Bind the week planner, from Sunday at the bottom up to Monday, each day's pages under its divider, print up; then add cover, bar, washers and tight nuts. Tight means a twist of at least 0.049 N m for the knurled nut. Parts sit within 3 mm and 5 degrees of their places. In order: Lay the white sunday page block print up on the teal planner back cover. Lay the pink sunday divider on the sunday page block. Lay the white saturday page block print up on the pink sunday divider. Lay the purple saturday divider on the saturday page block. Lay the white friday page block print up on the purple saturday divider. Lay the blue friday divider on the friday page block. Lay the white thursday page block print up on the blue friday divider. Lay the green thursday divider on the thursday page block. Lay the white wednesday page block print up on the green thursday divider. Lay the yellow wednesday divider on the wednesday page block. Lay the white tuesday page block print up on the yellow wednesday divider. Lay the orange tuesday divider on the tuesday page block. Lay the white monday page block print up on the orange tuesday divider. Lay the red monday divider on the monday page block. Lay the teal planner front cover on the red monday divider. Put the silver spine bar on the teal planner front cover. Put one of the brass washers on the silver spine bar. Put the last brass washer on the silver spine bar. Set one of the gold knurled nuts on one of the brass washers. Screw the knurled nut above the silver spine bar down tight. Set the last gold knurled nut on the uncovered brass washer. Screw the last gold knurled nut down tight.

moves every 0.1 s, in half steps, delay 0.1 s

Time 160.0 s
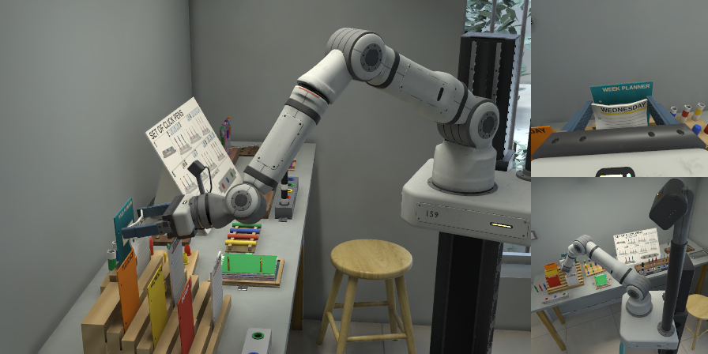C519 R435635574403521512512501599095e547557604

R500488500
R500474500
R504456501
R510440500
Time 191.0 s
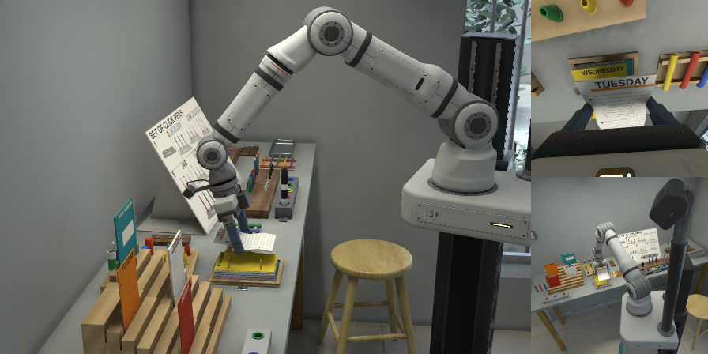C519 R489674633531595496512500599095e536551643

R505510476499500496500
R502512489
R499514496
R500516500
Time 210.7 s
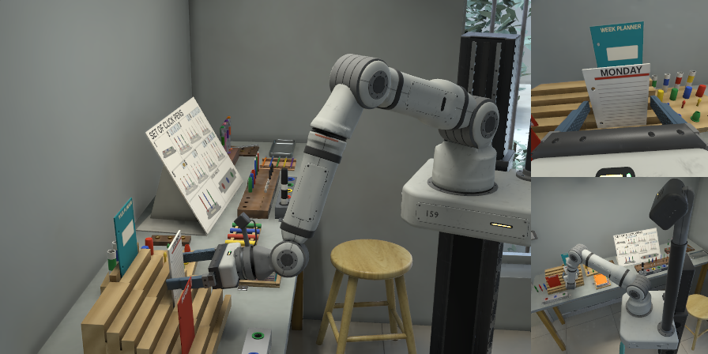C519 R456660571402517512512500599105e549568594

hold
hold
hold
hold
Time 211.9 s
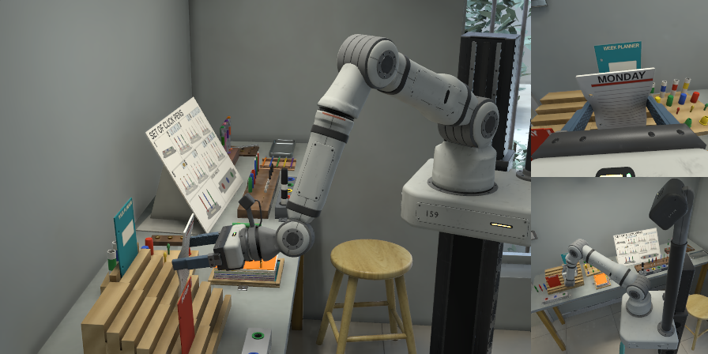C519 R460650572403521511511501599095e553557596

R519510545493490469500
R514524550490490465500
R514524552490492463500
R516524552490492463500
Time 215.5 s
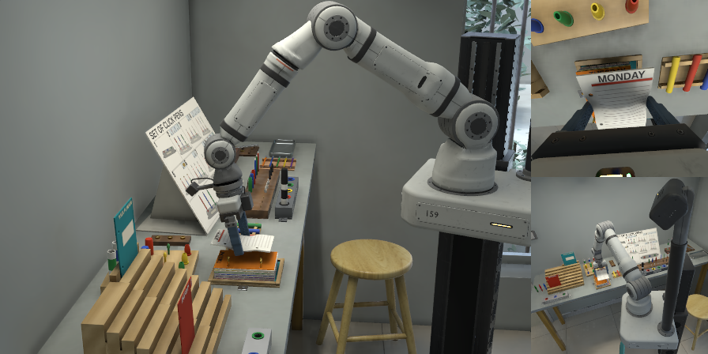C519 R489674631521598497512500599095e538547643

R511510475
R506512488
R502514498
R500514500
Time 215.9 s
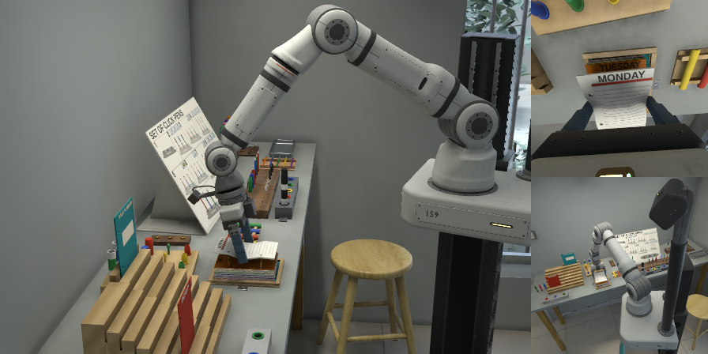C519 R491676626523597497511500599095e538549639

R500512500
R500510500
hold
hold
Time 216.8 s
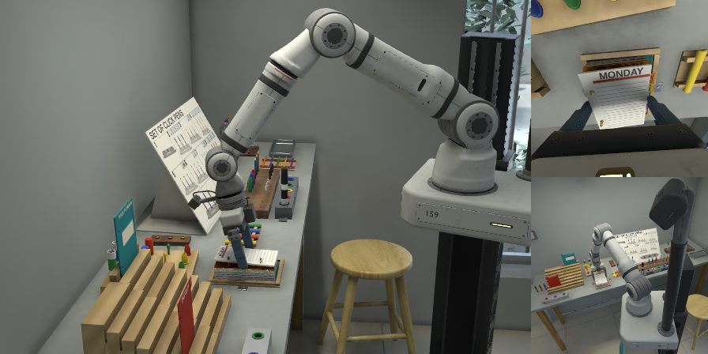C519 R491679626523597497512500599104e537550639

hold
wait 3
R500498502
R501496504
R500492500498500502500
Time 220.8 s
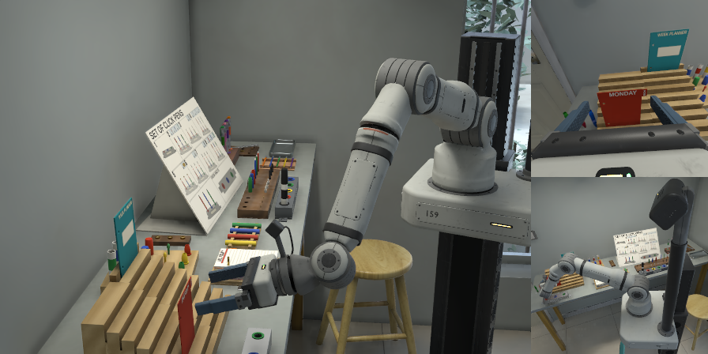C519 R474651530405528512512501599110e568567577

R492536502
R488548501
R484556504
R482554504
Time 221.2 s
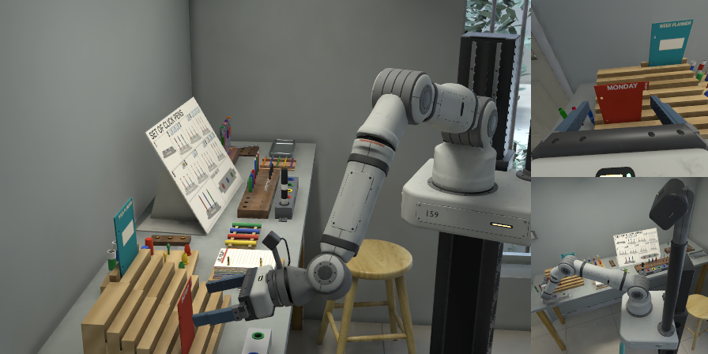C519 R473658530405528512512501599110e566573576

R476538503
R470522503
R472512504
R480506503
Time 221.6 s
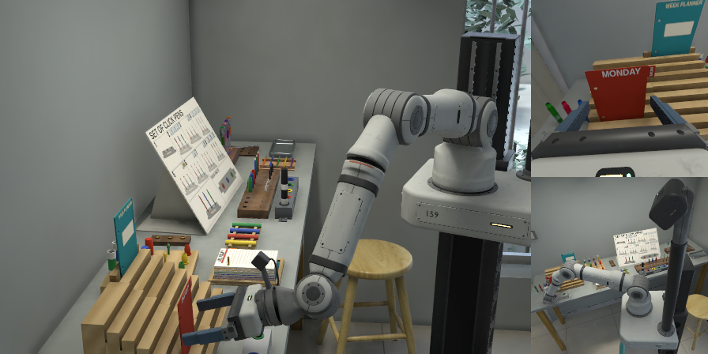C519 R467666531405528512512501599110e562582575

R490502502
hold
hold
R500498500500500500484
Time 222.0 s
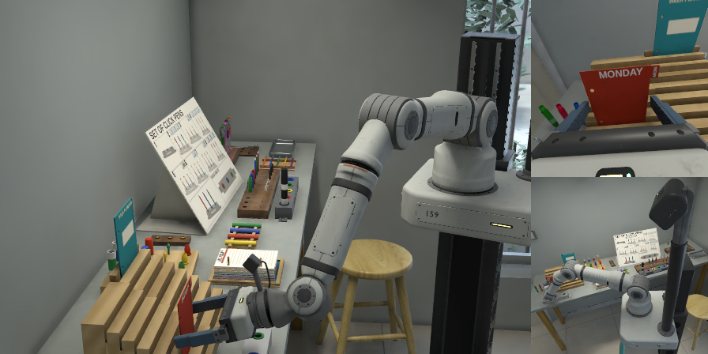C519 R465667531405528512512501599110e561584576

hold
R500500500
hold
hold
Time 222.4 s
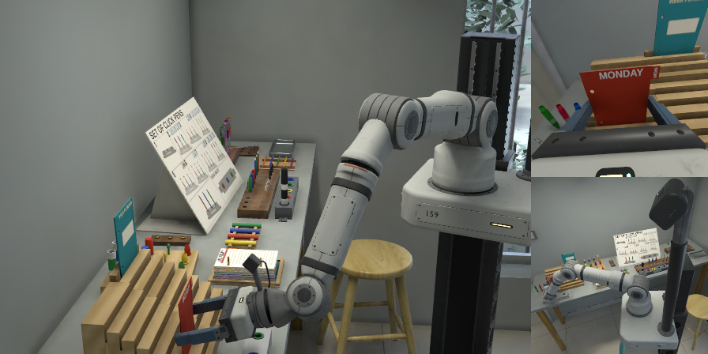C519 R464667531405528512512501599096e560584576

hold
R504500499500500500497
hold
hold
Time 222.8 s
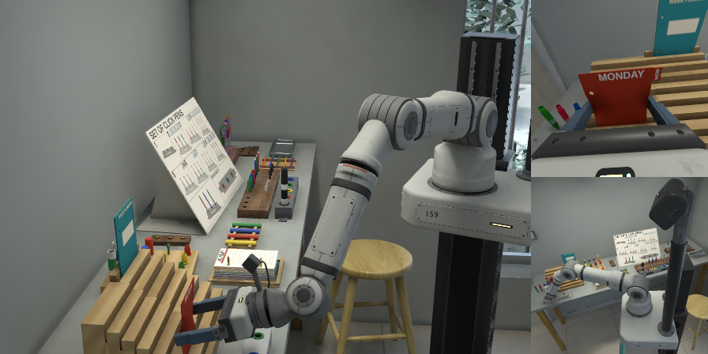C519 R464667531405527512512501599097e560584576

hold
hold
hold
hold
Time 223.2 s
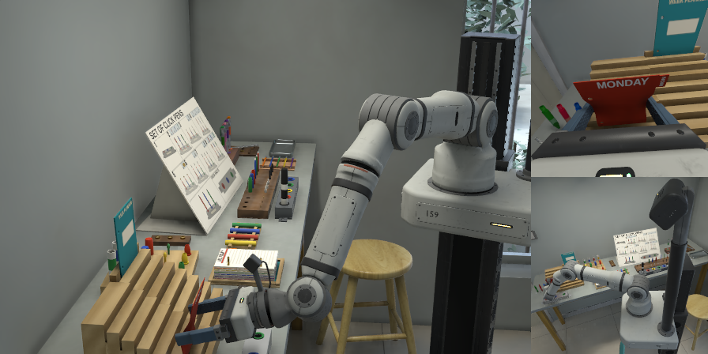C519 R465667531405527512512501599094e561584576

hold
R500490500
R500476500
R500456500
R505444503
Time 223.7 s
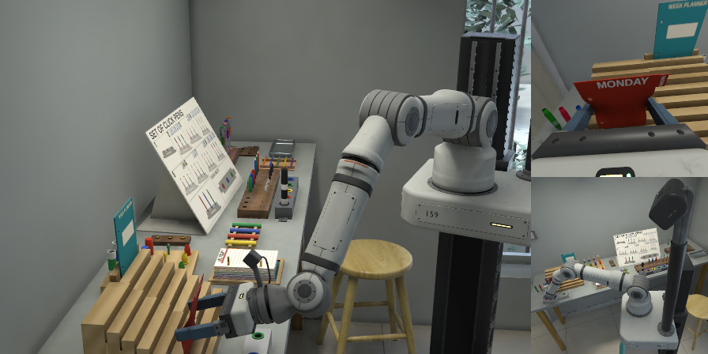C519 R465664531405527512512501599094e561582576

R510444518500494492500
R515456538500486484500
R514478560499482478500
R510500572498482472500
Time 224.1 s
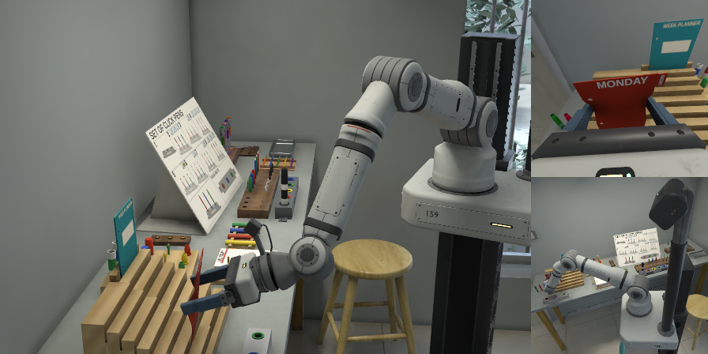C519 R467654536406535505505500600094e562567581

R511510575495484468500
R514510579492486467500
R514510581492488467500
R514510581490488465500
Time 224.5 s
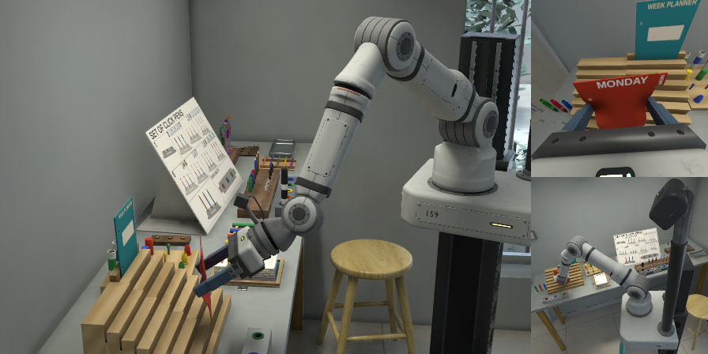C519 R470655553417555492494504600094e560550594

R515512583490492465500
R516510587490494465500
R516510587490496465500
R516508589492498463500
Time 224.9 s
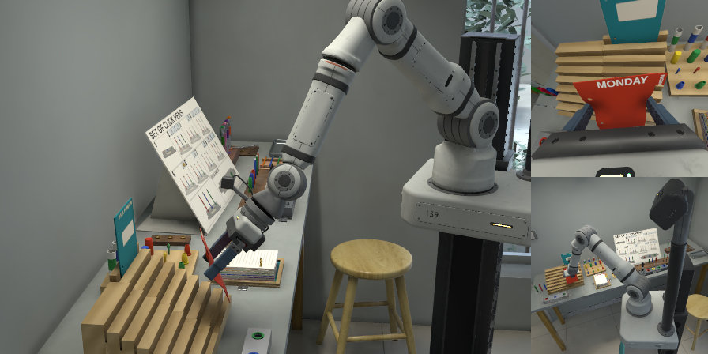C519 R473658571434573483490514598094e557540609

R516508589492498463500
R519508590494500464500
R519510592496502464500
R519512592498502464500
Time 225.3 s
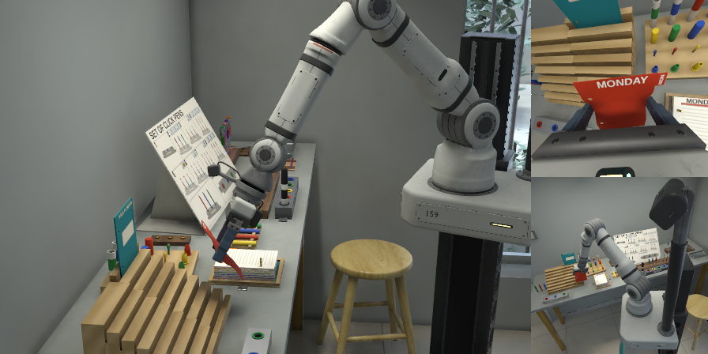C519 R476659590456587478494522597094e555534624

R519516592500502463500
R518516588502502463500
R517518584504504462500
R515520583506504464500
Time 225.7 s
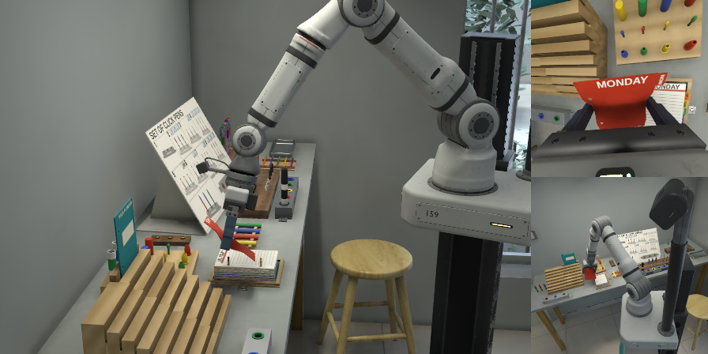C519 R480662609481596478502522597094e551534635

R514524579510502465500
R514526577512502464500
R513528573513502466500
R512526571513502468500
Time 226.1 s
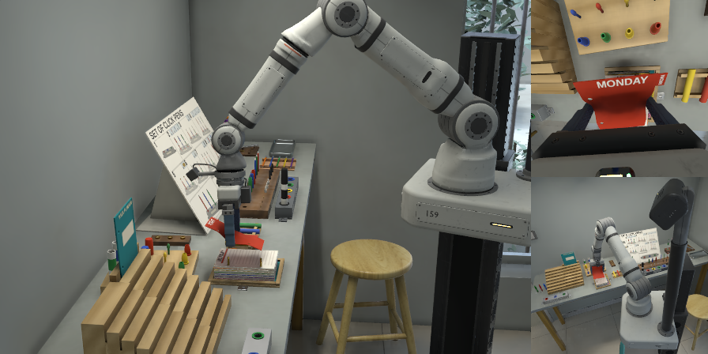C519 R483668626507599485509514599094e544540643

R512524561514502472500
R509520549513500476500
R506514534511500483500
R503508522508500490500
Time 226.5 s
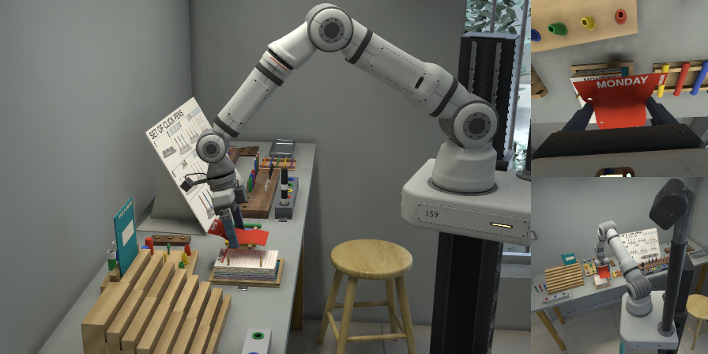C519 R486672639526596494511503599094e537549647

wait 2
R500500500
hold
R502500498
R504500491500500498500
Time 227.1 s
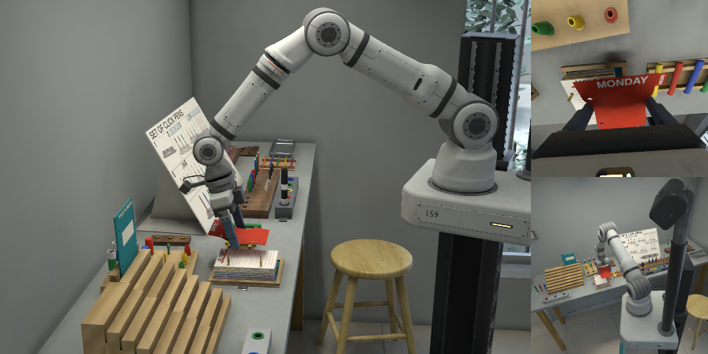C519 R486673640528596497512500599094e535551647

R508502480499502496500
R514506462499502494500
R519506448498500490500
R519506447498500490500
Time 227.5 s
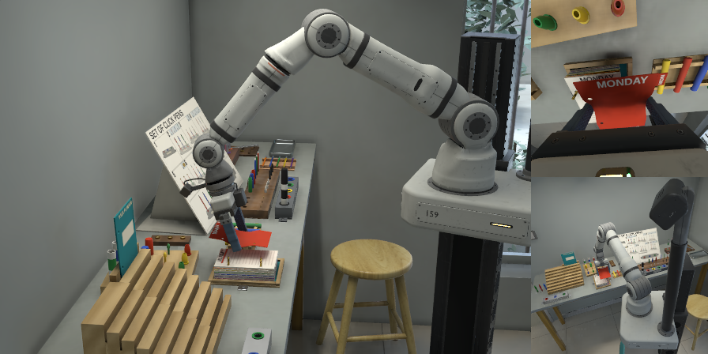C519 R488674636531595496513500599094e535552645

R514508456498500492500
R510512473
R506514488500500498500
R501512496
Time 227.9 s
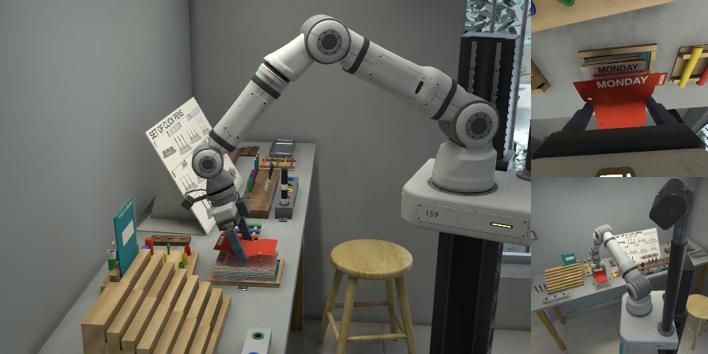C519 R491676627536593495512500599094e534554640

R500510498
R500506500
hold
hold
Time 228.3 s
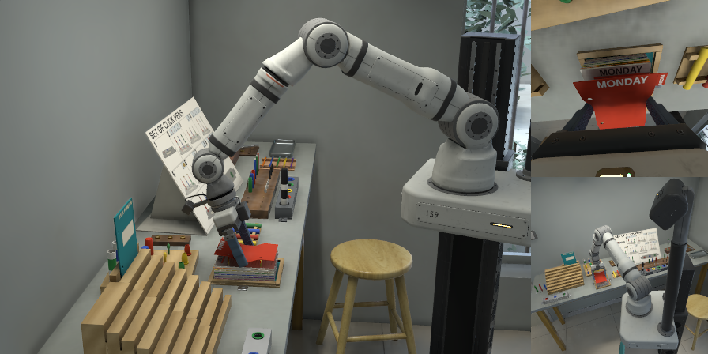C519 R491678626536593495512500599094e534556640

hold
R500500500500500500516
hold
hold
hold
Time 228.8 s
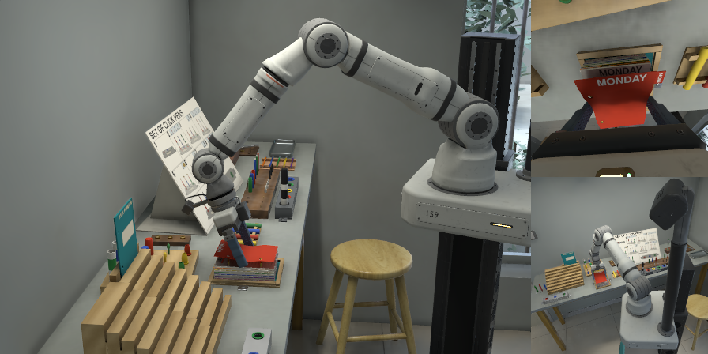C519 R491678626536593495512500599101e533556640

hold
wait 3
R500498502
R501494504
R498488500496498501500
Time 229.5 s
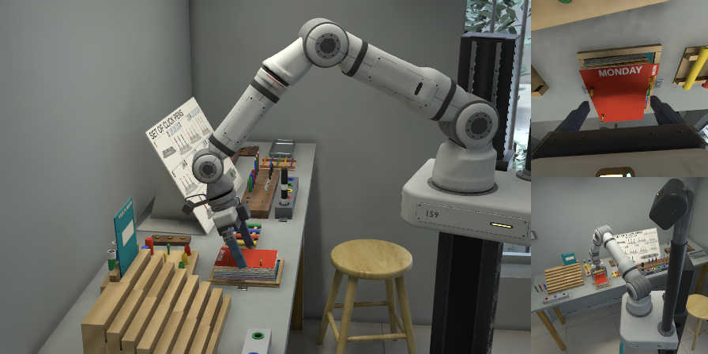C519 R491678627536593495512500599110e534556640

R493480497492496502500
R488466491484494504500
R482450486477492505460
R478438483471488509460
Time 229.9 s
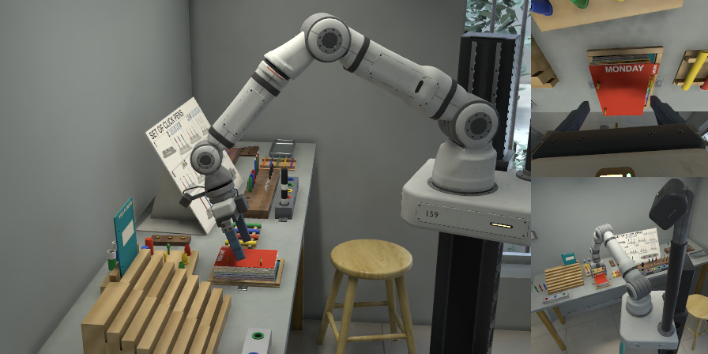C519 R489672625535593488509509599110e535553641

R473430482468486512460
R473430480466486512460
R473434480466486514460
R473442480469484515460
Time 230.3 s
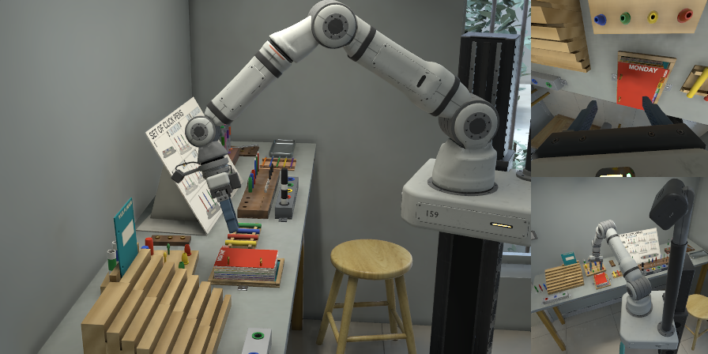C519 R483658621529591470497533594077e538546645

R472448478469484515460
R472454476469484515460
R470460478469484517466
R470466476470484519500
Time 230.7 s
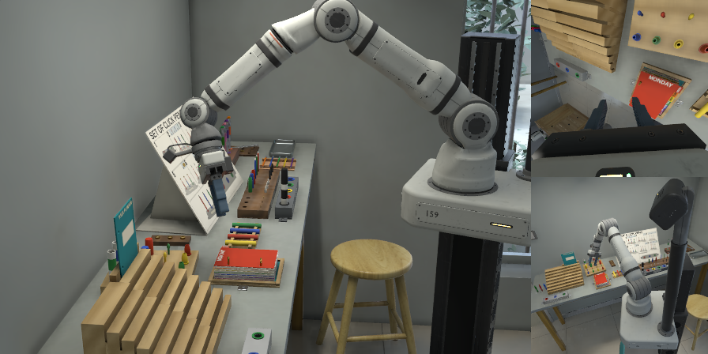C519 R477647616523585452481552583041e540544649

R469470474470484519500
R469474474470486519500
R469474474470486521500
R469476474472486523500
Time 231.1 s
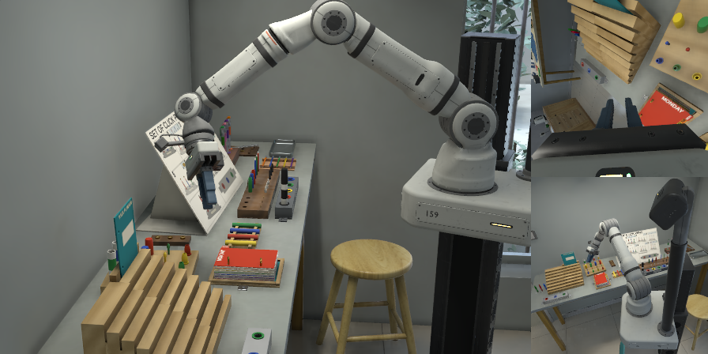C519 R471640611518575437464565567020e539545651

R469476474473486525500
R471476474473486525500
R472476476473488525500
R470478478473490527500
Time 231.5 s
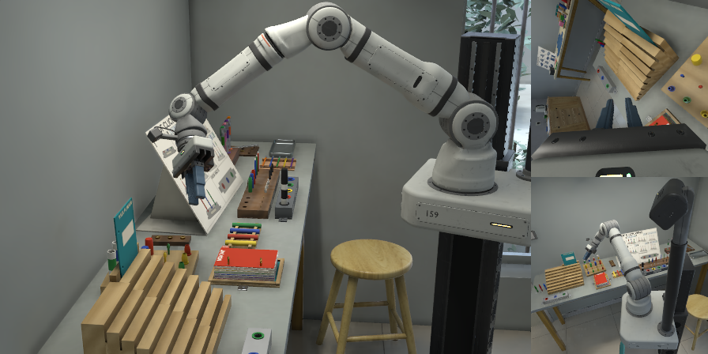C519 R464635605513564424445568548020e537548652

R468480479474490529500
R471484480476490528500
R469490480476492528500
R467492483474492529500
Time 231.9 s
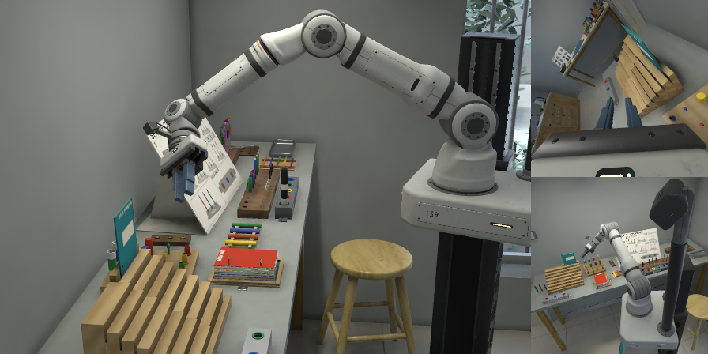C519 R458631601507551414428562531020e534553652

R468496485474494529500
R466502487476496530500
R467504489476496530500
R467510489479498532500
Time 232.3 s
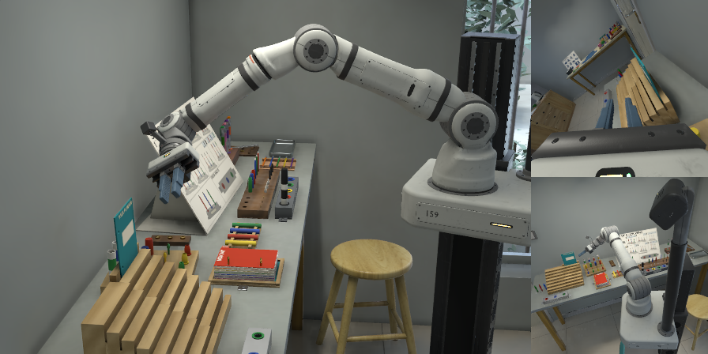C519 R451631597502535406415549517020e530561653

R467514491479500532500
R468516493479502532500
R466520495479502534500
R465524498479504534500
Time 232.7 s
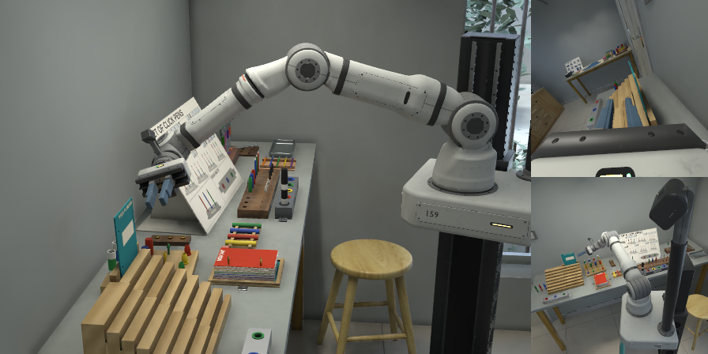C519 R443634596496519402405530510020e526571654

R467526497481506533500
R471522498484506530500
R477516497487504525500
R484512500490504519500
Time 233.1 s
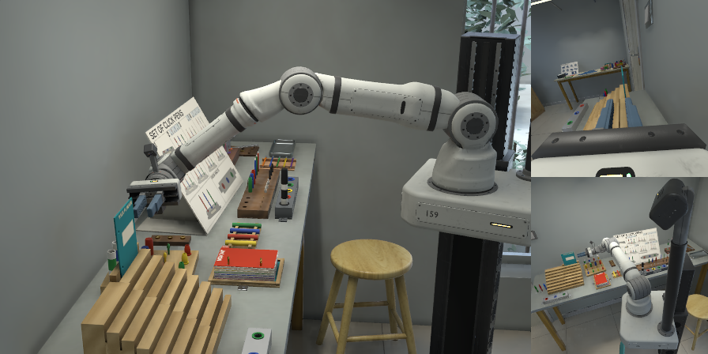C519 R437639595490505401401508511020e522585654

R490508500494504512500
R496502501497502505500
hold
hold
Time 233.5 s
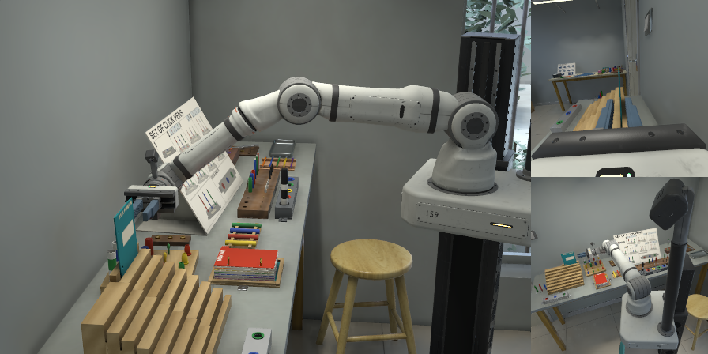C519 R435640595488500401401501512020e521591654

R500502490
R501502477
R498504464
R496504458
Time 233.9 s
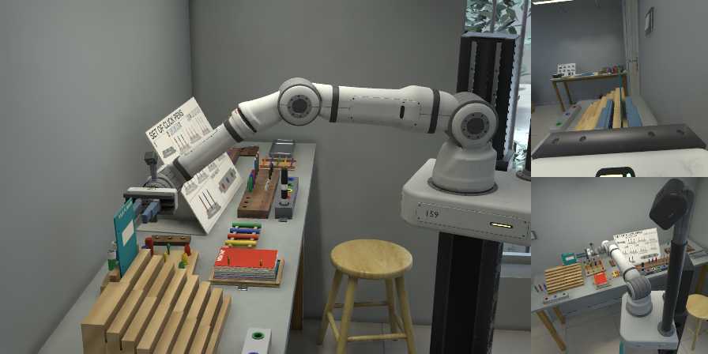C519 R435641592488500401401501512020e521591652

R495506462
R498504472
hold
R499498496
